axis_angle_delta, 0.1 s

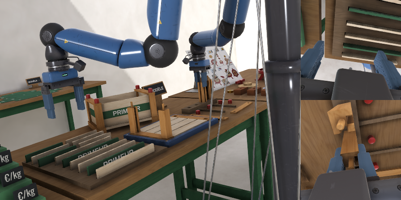R 508 -436 103, 0 0 -100, -100 -1 0, 27. L 403 405 190, 0 0 -100, 0 -100 0, 94. Base. Camera -489 939 383, 69 -70 -19, -72 -68 -13

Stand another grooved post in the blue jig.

right position: 0.0 0.0 1.2; gripper: 0.1
left position: 0.0 0.0 0.0
base: 0.0 0.0 0.0
